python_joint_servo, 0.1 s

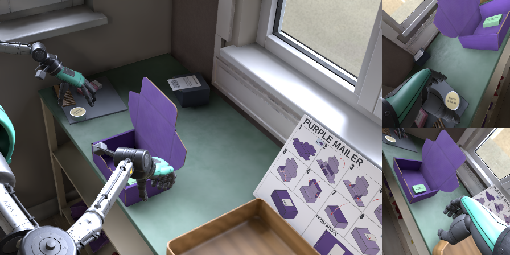R joints 19 77 -29 125 63 -49 14, 426 -249 191, 0 -1 -100, 87 50 -1, 40, tips 15 19 124, 21 74 125, 4 74 125, -13 75 122, -28 77 109. L joints 12 68 -28 98 77 -39 -19, 466 349 83, 0 -1 -100, -87 50 -1, 95, tips 15 9 124, 21 -101 126, 4 -102 125, -13 -103 122, -27 -99 105. Torso joints 291. Base. Camera -31 -1057 1141, 45 64 -62, 83 -55 5
right.servo_j([0.327, 1.352, -0.510, 2.180, 1.102, -0.863, 0.239])
right.gripper.move(0.040)
right.move_thumb(0.015, 0.019, 0.124)
right.move_index(0.021, 0.074, 0.125)
right.move_middle(0.004, 0.074, 0.125)
right.move_ring(-0.013, 0.075, 0.122)
right.move_little(-0.028, 0.077, 0.109)
left.servo_j([0.215, 1.186, -0.488, 1.703, 1.343, -0.676, -0.325])
left.gripper.move(0.095)
left.move_thumb(0.015, 0.009, 0.124)
left.move_index(0.021, -0.101, 0.126)
left.move_middle(0.004, -0.102, 0.125)
left.move_ring(-0.013, -0.103, 0.122)
left.move_little(-0.027, -0.099, 0.105)
torso.move(0.291)
base.move(0.000, 0.000, 0.000)

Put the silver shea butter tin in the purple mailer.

right.servo_j([0.326, 1.353, -0.510, 2.180, 1.103, -0.862, 0.238])
right.gripper.move(0.041)
right.move_index(0.021, 0.075, 0.125)
right.move_little(-0.027, 0.077, 0.109)
left.servo_j([0.213, 1.187, -0.485, 1.689, 1.372, -0.676, -0.368])
left.move_index(0.021, -0.102, 0.126)
left.move_middle(0.004, -0.103, 0.125)
left.move_ring(-0.013, -0.102, 0.122)
left.move_little(-0.028, -0.102, 0.103)
